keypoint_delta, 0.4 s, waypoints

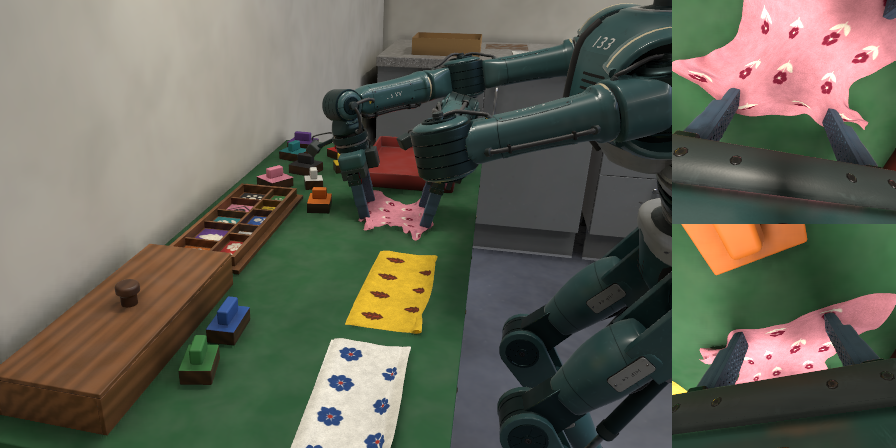R 63 475 1203, 25 97 -4, 16 0 99, 85. L 179 475 1165, -24 97 3, 10 0 99, 92. Base. Camera 490, 0 40 92, 100 0 0

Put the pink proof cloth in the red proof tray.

R496505503497500495498500504 L507504498503501505502501496 B500500500
